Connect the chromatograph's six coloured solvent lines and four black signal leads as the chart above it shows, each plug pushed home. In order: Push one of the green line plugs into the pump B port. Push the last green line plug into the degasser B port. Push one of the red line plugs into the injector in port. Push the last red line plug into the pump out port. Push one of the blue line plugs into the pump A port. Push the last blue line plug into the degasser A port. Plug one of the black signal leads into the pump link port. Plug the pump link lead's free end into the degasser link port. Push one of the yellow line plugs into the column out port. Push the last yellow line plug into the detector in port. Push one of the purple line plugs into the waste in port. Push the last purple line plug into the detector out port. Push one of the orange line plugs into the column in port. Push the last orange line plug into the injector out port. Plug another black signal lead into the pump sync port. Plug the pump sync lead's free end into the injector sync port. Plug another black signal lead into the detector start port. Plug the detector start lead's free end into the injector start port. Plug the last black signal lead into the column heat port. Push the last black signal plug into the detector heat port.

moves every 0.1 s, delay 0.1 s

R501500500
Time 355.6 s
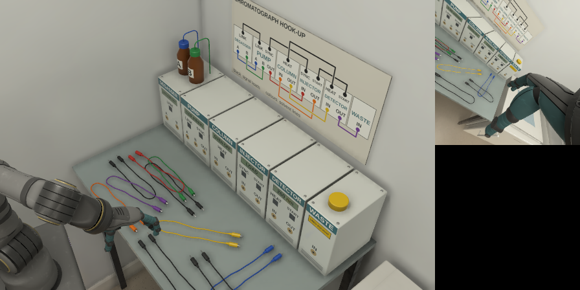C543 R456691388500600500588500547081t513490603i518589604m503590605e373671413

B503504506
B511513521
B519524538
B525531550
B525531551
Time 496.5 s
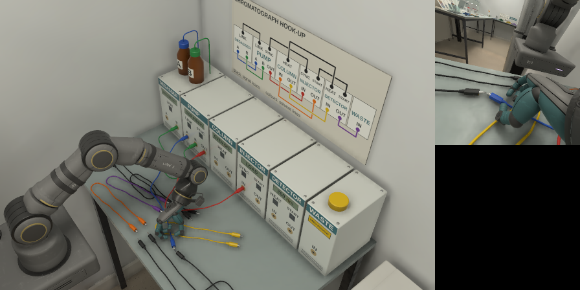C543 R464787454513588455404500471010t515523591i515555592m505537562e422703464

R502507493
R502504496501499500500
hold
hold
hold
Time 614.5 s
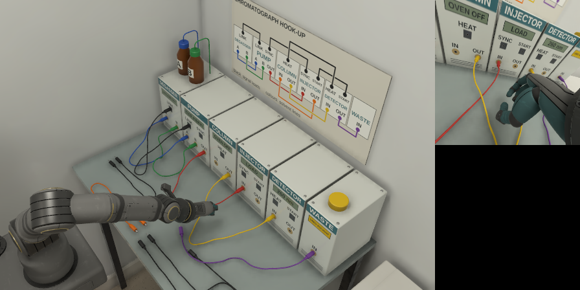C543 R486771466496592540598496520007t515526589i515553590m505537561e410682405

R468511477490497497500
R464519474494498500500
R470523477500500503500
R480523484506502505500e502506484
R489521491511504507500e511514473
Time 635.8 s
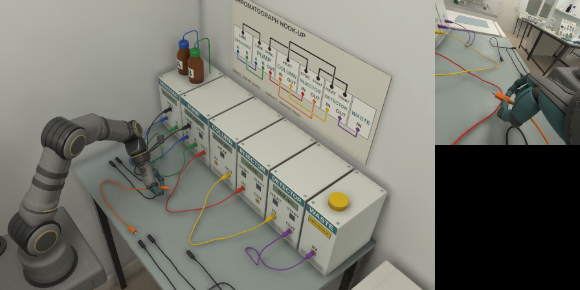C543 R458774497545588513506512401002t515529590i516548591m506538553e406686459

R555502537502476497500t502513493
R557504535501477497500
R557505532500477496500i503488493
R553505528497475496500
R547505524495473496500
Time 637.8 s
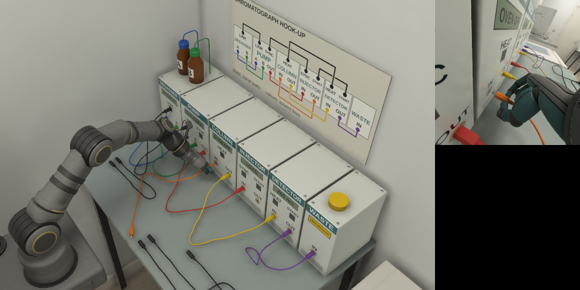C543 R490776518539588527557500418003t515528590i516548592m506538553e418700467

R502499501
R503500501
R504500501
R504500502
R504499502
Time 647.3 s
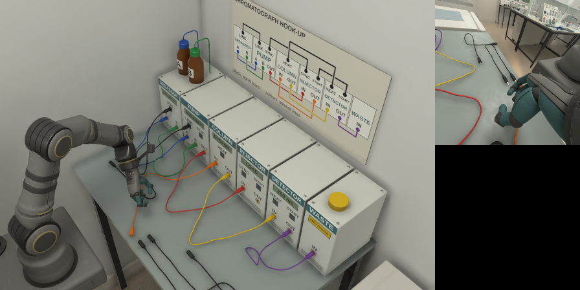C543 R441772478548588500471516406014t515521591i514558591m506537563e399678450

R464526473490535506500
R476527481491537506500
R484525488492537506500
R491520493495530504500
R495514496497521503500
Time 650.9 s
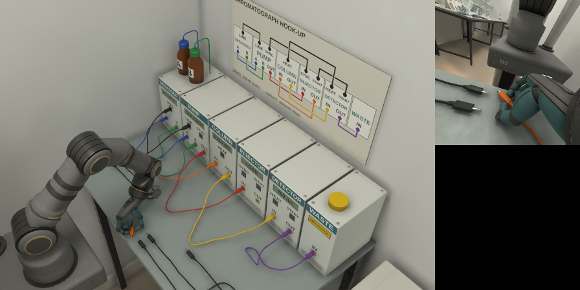C543 R432789462520588457409500458007t515525590i515552592m506537563e421691451

Ri501495500
Rt499500499i500499499m500500499
Rt500503498i500497497m500500497
Rt500504498i500496497
Rt500502499i500498499m500500497
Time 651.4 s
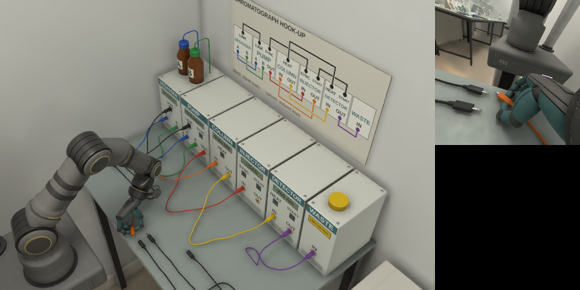C543 R432790462520588457409499458004t515526590i515549591m506537560e421691451

R500497500t500502500i500498500m500500497
R500493500e500497494
R500487500i500497499m500500497e500495489
R500482499t501503499e500493485
R501478499e498492484
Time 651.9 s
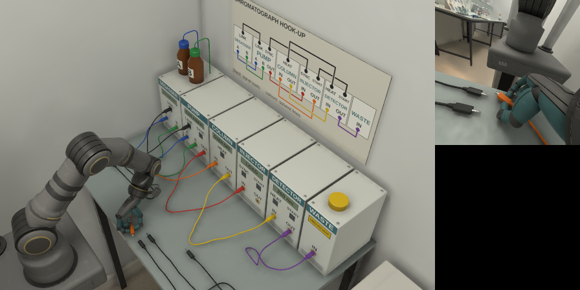C543 R432787462520588457409500458004t515526590i515549592m506537556e421690448

R501478499e496491486
R501483500e496493491
Re497496495
R500496500500500500500
hold
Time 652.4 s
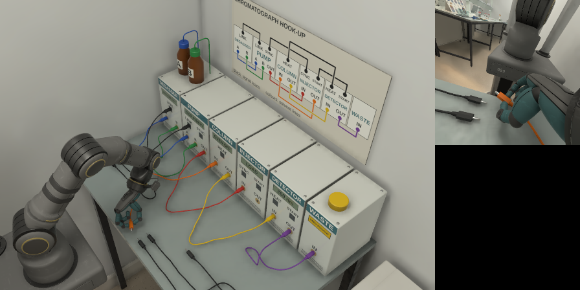C543 R432781462520588457409500457004t515526590i515549592m506537556e420688445

hold
hold
R504497500502495499500t500505499i501495498m500500499
R510494500505489497500t500506498i501494497m500501498
R518491500509481495500
R528489501513475493500t501506498i501494497m500501498
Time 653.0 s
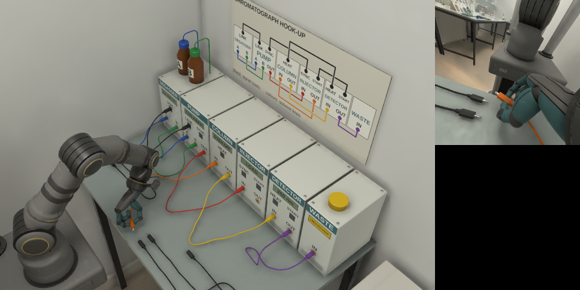C543 R434780463525589463414504450004t515527590i515548591m506538554e418686444

R539488501516473492500
R549487501518472491500
R556488501518471492500
R559489501516471492500t501508497i501492497
R561491501513470493500t502509496i502491496
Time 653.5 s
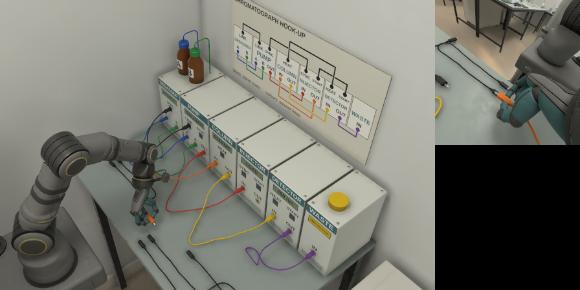C543 R452776465542591496438525426004t515527590i515548592m506538553e411680438

R562493500511469493500t502511495i502490494
R563495500508467494500t502512494i503489493
R563496499505466494500t502513494i502488492
R563496500503466494500
R563497500500466493500
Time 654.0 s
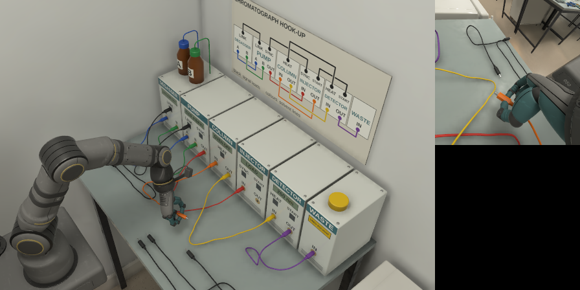C543 R476773466543587524476537410003t515528590i515547592m506538553e413680434

R563497501498467492500
R563499502496467492500
R563500504494468492500
R562502505492469491500
R561504509490470491500
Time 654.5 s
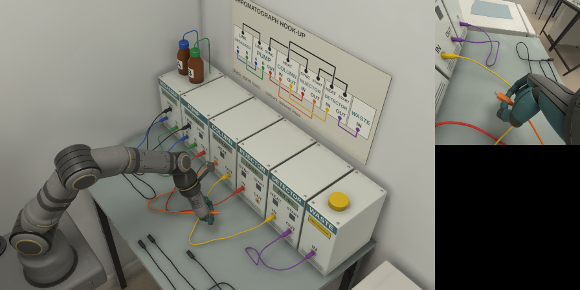C543 R500773468538585538519533407003t515528590i516547592m506538553e422686432

R559507512489470490500
R553508515487469491500
R546509515485468491500
R536507515484469492500
R528505513484471493500
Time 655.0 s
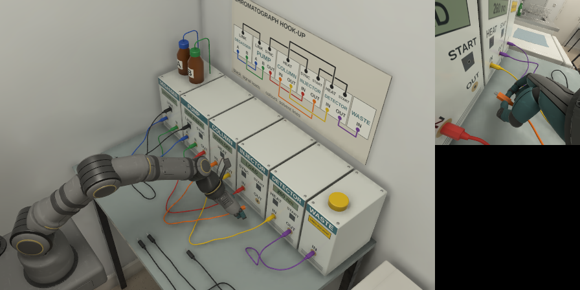C543 R519775474532587537558513420003t515528590i516547592m506538553e431695435

R520503510487477495500
R513501508490483496500
Rt501511495i502489493m500500499
Rt501507497i501493496
Rt501505498i501494497
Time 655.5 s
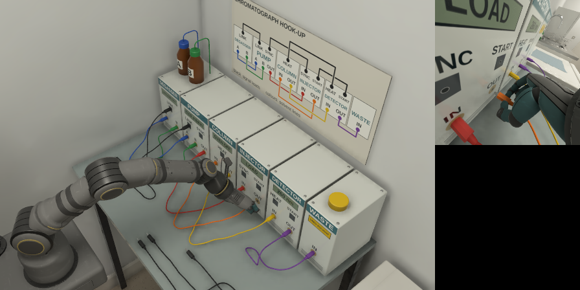C543 R524776476528590533575501433003t515528590i516548592m506538552e433698436

R501500500
hold
hold
R501500499500506500500
R501500499501511499500
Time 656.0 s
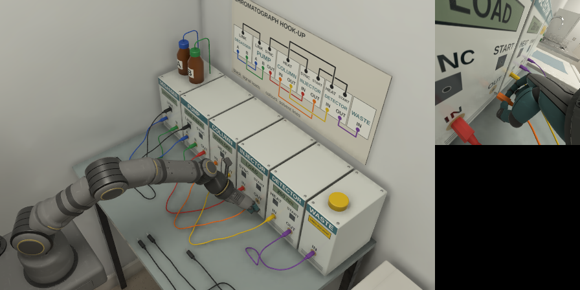C543 R524776476529590532574500433003t515527590i516548592m506538552e433698436

R501500500
R501500501500507499500
R502500501
R503500502
R503500502
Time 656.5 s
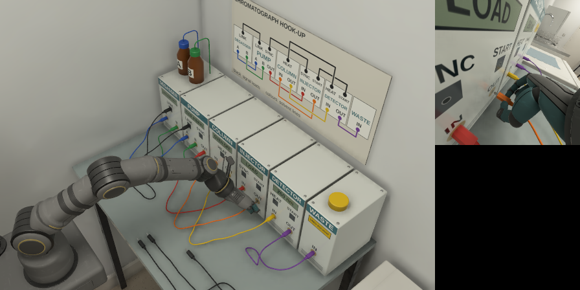C543 R525776477533590530568500426003t515527590i516548592m506538552e434700439

R503500503
R503499502
R503499502
hold
R502500501
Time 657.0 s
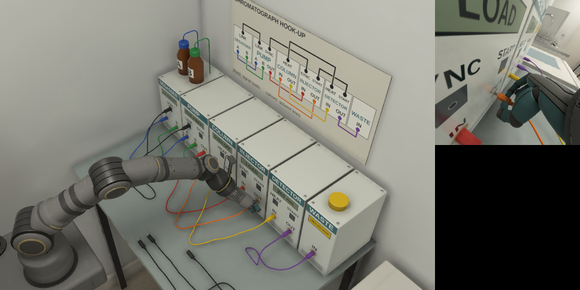C543 R526776477533590530567500426003t515527590i516548592m506538552e434701439

Rt502507497i501492495
R501500501t502509497i501491495
Rt503510496i502490494
Rt502511495i502489493
R501500501501500500500t503515493i503486491m500500501
R500499502503502498500t503518490i501482486
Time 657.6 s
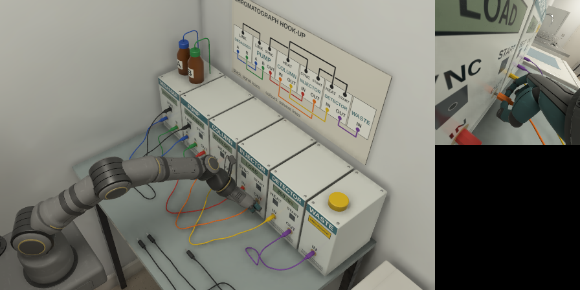C543 R526776477533590529567500426003t516528590i519548592m506538552e435701439

R499499502504503496500t503518490
R500499502505504495500t503519490i504481487
R500500502504504495500
R501500502
R502500502
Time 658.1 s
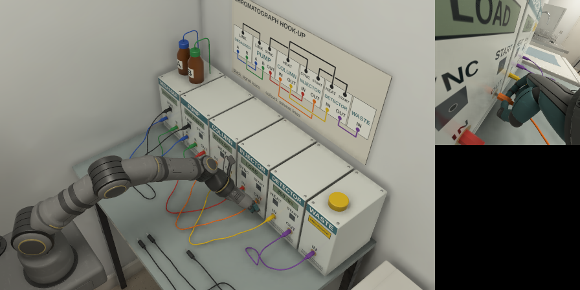C543 R526776478538586533564500423002t515529590i515547592m506538553e434700440

R503500503
R504499504
R504500506
R505500507
R505500507
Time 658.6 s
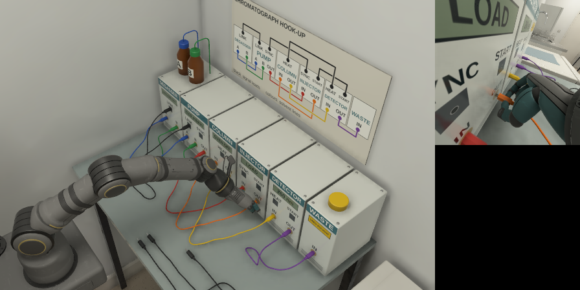C543 R527776478540586533563500423002t514529590i515547592m506538553e434701441

R506499508
R507499508
R507500509
R506500507
hold
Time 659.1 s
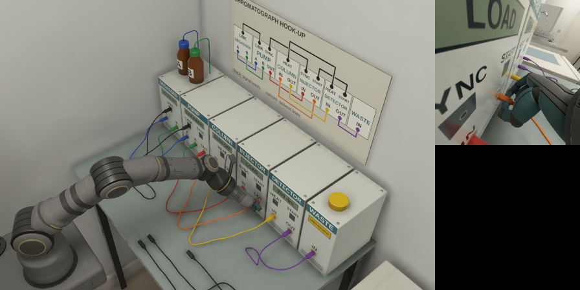C543 R528776479540586532563500422002t514529589i515548592m506538553e435703441

R503500504
R501500502t504518489
R500500500
R499500499
R499500499
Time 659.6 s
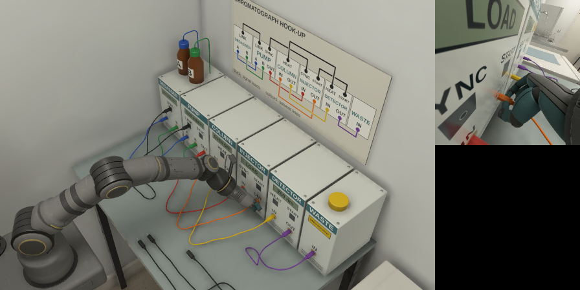C543 R528776479540586533563500423002t514529589i515547592m506538553e435702441

hold
hold
hold
R500500500499500502500t501513493i503486491
R500500500499500503500t500505498i501495498
R500500500498500504500t500499500i500500501
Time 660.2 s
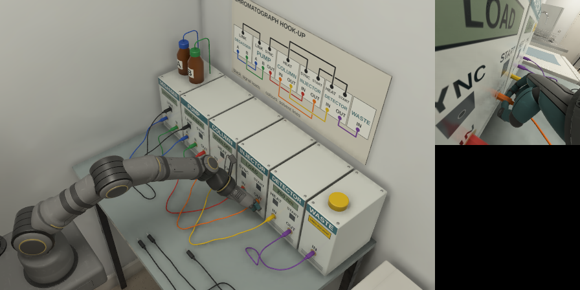C543 R527776479539586532564500423002t514528590i515548592m506538553e435702441

R500500500497500504500t500499500i500501500
R500499499t500498499i500501499
R498498498498500503500t500498500i500502499
R496494496498500503500t500494501i499507499m500500501
R494491495498500502500t500493501i499508499m500499504
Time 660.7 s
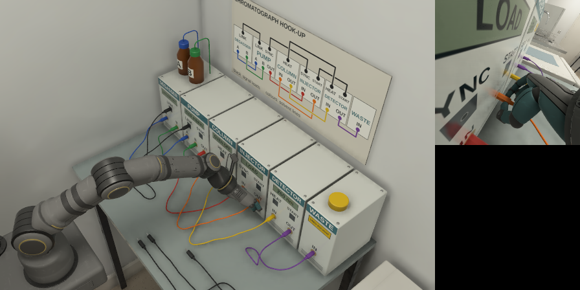C543 R527776478535589530564501423008t514524590i515551592m506538553e435702440

R494492496498500502500t500496500i499506499m500498506
Rt500501500i500502500m500499506
Rm499500505
R500499499
Rm500500502
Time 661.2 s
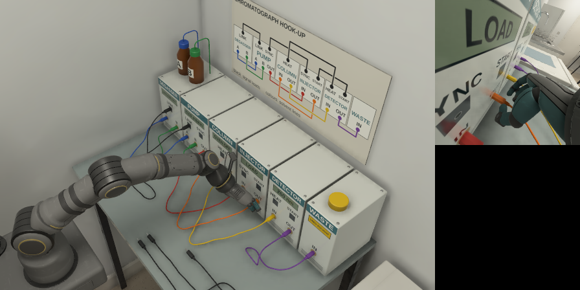C543 R525774477533590528564500423012t514522590i515557592m505537561e434701440

hold
Rt500501500i500498500m500500501
R498499498t500502499i500496499
R494498495499499500500t500501500i500499500
R489496491496495500500
R484495487492490499500
R478494482487482499500
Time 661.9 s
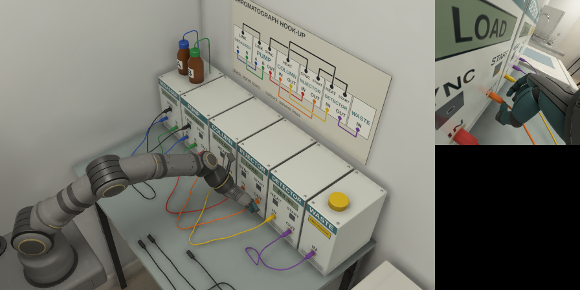C543 R523773475533591526566498425010t514524590i515555592m505537562e432697438

R473493478482476500500
R470493474479473500500
R468493472477471501500
R468495471477472501500
R468496471479472502500
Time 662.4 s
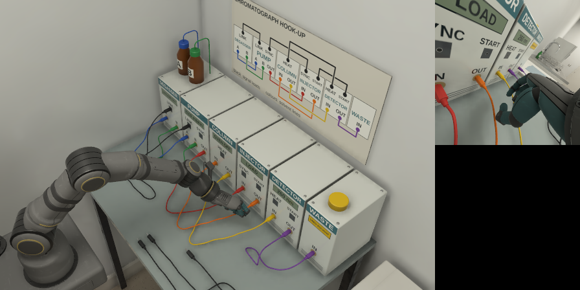C543 R512770465527596512587481455010t514524590i515555592m505537562e422686433

R469497470480473503500
R470498469481472503500
R471500469483471505500
R471501469485470506500
R472503468488469508500
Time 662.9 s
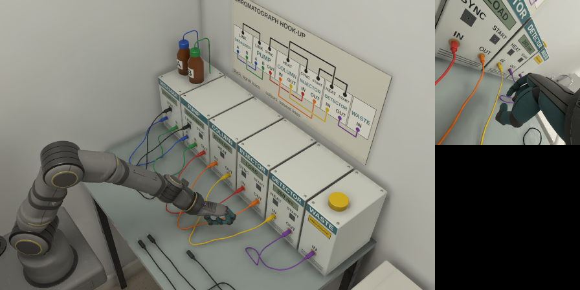C543 R501770453522597497597478496010t514524590i515555592m505537562e411678429

R472505468491469510500
R472508467496470513500
R472512467501472517500
R474518469507476519500e502504469
R477523472514479521500
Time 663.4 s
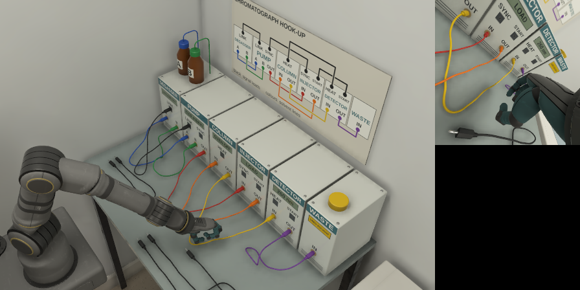C543 R490773441507600498594494534010t514524590i515555592m505537562e405676420

R482525479521482521500
R488525484525483520500
R493523489527484518500
R496520493527485515500
R498515495522487511500
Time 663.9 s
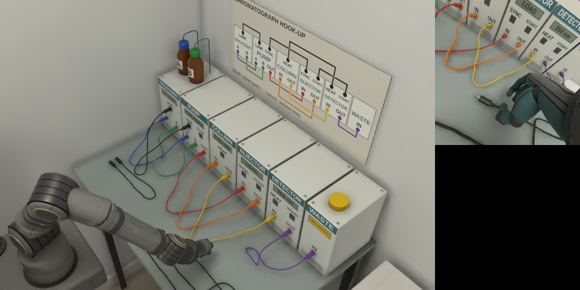C543 R484782435479595525583504555010t514524590i515555592m505537562e416685406

R499510498516490507500
R499505499509494504500
hold
R500501500
hold
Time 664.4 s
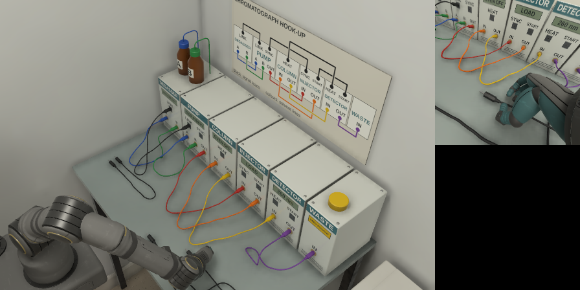C543 R483785435470589536578501563010t514524590i515555592m505537562e421692401

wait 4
R500499501
R501499502
hold
hold
R500500501
hold
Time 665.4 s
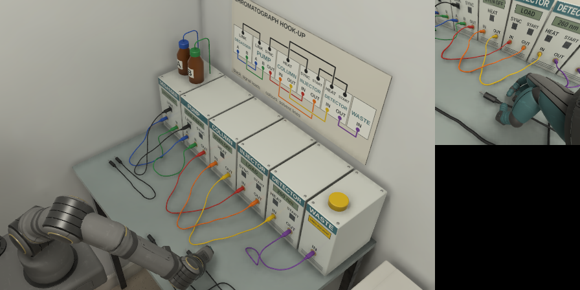C543 R483785435470589536578501563010t514524590i515555592m505537562e421692401

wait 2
R497503504501500500500
R494506509
R491510513
R490512514
R491512512
R494510509
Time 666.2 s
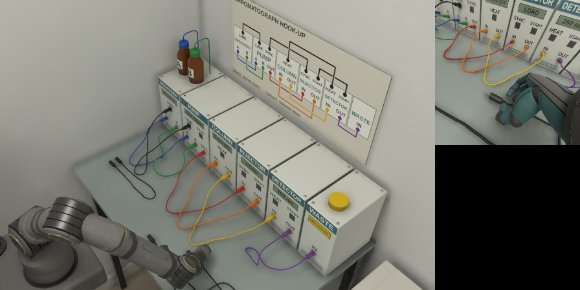C543 R481787439470588536578500563010t514524590i515555592m505537562e421692400

R496506505
R498503503
hold
hold
hold
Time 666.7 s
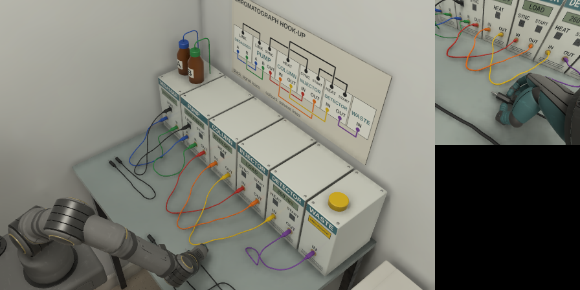C543 R479789440470588536578500563010t514524590i515555592m505537562e421693400

Rt500504500i500495500
hold
hold
Rt500502500i501495500
Ri501495500
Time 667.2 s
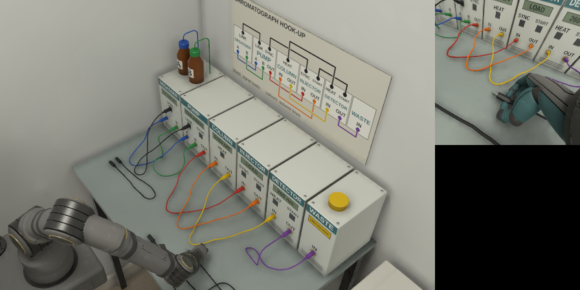C543 R479789441470588536578500563005t515527590i515551592m505537562e421693400

Rt500498500i500499500
Rt500501498i500498498m500500499
Rt501504498i501496497m500500497
R500499500t500504498i500497498
R501495500t500503500i500498500m500500497
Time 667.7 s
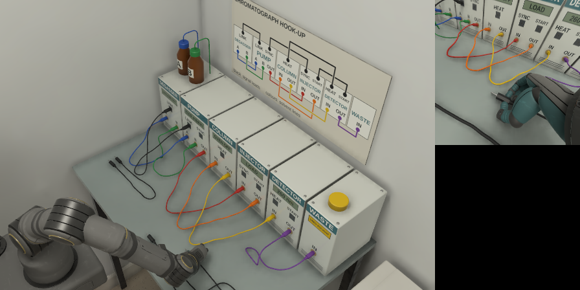C543 R479790441470588536578500563003t515527590i516549591m505537560e421693400

R501490500m500500497
R501484500
R500480501i501496499m500500497
R500477501
R500480501501500500500
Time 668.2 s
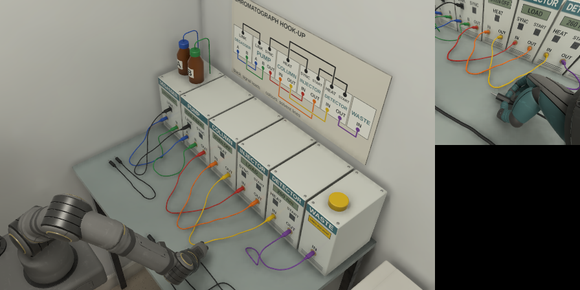C543 R479785440470588536578500563003t514527591i515549592m505537556e419689402

R500486500t501504498
R500493500
hold
hold
hold
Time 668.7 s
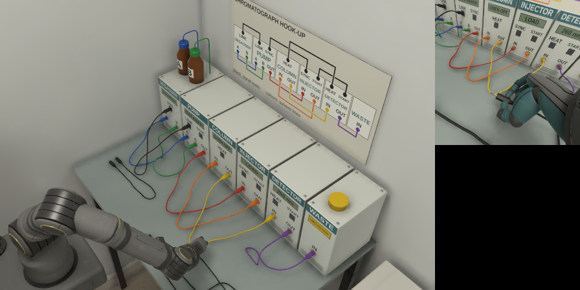C543 R479781440470588537578500563003t515527590i516549592m505537555e417688403

R503496503495502498500t501505498i501495497
R507491506490504495500t501506497i501494496m500501499
R514486513483507490500t501507497i501493496m500501498
R521483520478509485500
R529480530477511480500m500500498
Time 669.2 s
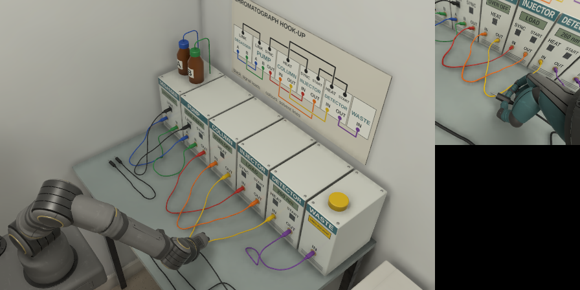C543 R483778443480594526581502558003t515528590i516548591m505538554e414683409

R535479538478511477500t501507497
R535478547481513476500t501509497i501492496
R532477553485514476500t501510496i501491495
R522475558489516477500t501511495i502489494
R512472560493518477500t502513494i503487493e484492552
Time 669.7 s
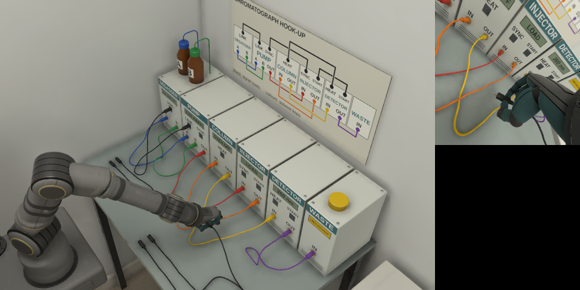C543 R496770459511599503589489544002t515528590i515548591m505537553e410678425

R500470561497521479500t502514493i503487492e480493545
R489470559501524481500
R479474557505526485500
R471479556509528488500
R466484555512528492500
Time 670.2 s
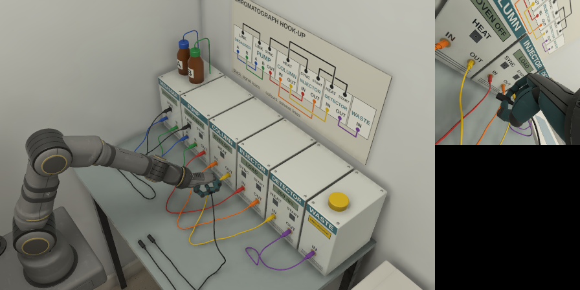C543 R493759482534594498593467515002t515529590i515548592m505537553e403676438

R462488555515528495500
R461491554517526498500
R461494555518524500500
R463497556518522502500
R467500558518521503500
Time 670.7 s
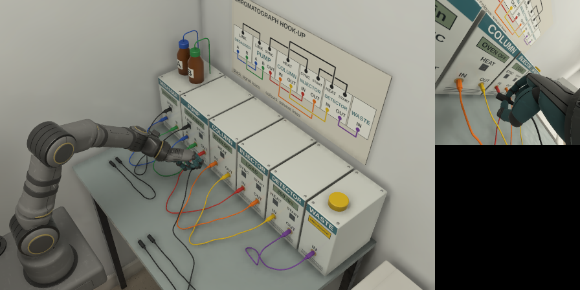C543 R478756503538592506590465476002t515529590i515548592m505537553e404679447

R476504560518520504500
R486507562519520504500
R498509557520523504500
R507509549522526504500
R513508537522529504500
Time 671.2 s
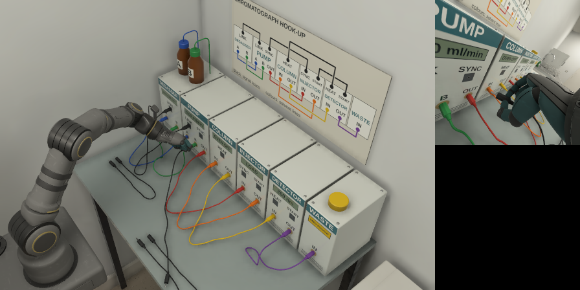C543 R472758526536591519580480443002t515529590i515548592m505537553e410690462

R515506527522530504500
R514504518518525504500
R511502511513517503500
R507500505507509501500
R504500502504504500500
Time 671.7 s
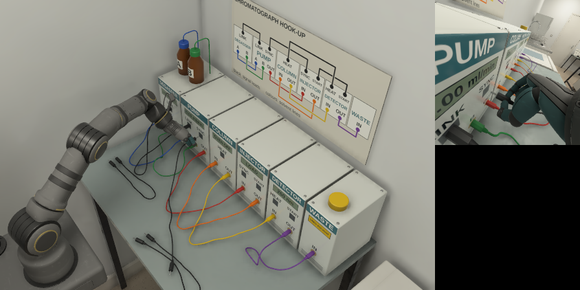C543 R477760534538588527559499420002t515529590i515548592m505537553e414701470

Rt501510495i502490494
Rt500506498i501494497
hold
hold
Rt501506497
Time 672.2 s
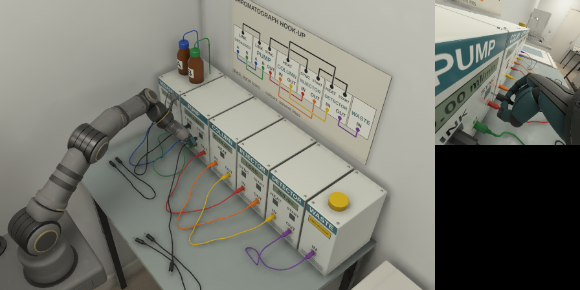C543 R477760534539588528558500419003t515528591i515548592m505537553e414701470

R500499499
R500499498
hold
hold
R501499499
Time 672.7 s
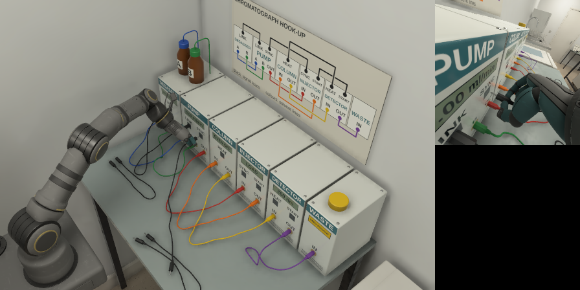C543 R477759534539588528558500419003t515528590i515548592m505537553e414700470

hold
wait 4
R500500501498500503500
R500500502497501504500
R500500502497501504500
R501500502
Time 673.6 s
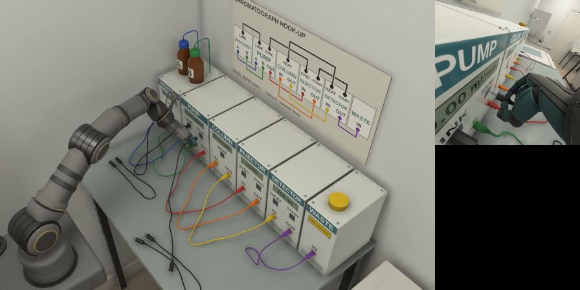C543 R477760535537589526558500418003t515528590i515548592m505537553e415702471

R502500501
R503500501
R503499502
R504499502
hold
